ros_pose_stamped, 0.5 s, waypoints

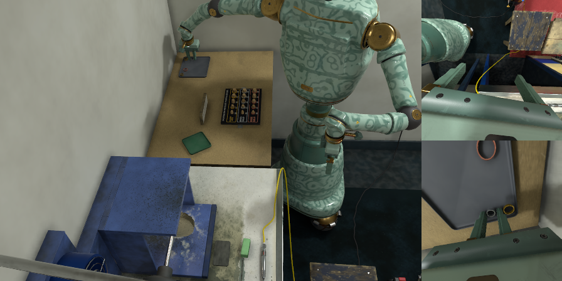R 62 -787 17, -14 -6 -99, 48 -88 -1, 23. L 414 263 139, 0 0 -100, 93 37 0, 110. Base. Camera 1426 642 1358, -49 -49 -72, -63 77 -10
right_pose: {position: {x: 0.0615, y: -0.7872, z: 0.0175}, orientation: {x: 0.966, y: 0.245, z: -0.074, w: 0.014}}
right_gripper: {position: 0.0235}
left_pose: {position: {x: 0.4143, y: 0.2626, z: 0.1389}, orientation: {x: -0.563, y: -0.827, z: -0.001, w: 0.003}}
left_gripper: {position: 0.1100}
base: {forward: 0.0000, left: 0.0000, turn_left: 0.000}

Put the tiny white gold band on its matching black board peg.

right_pose: {position: {x: 0.0618, y: -0.7860, z: 0.0301}, orientation: {x: 0.966, y: 0.246, z: -0.074, w: 0.014}}
right_gripper: {position: 0.0000}
left_pose: {position: {x: 0.4141, y: 0.2630, z: 0.1393}, orientation: {x: -0.565, y: -0.825, z: -0.001, w: 0.003}}
base: {forward: 0.0000, left: -0.0002, turn_left: 0.000}
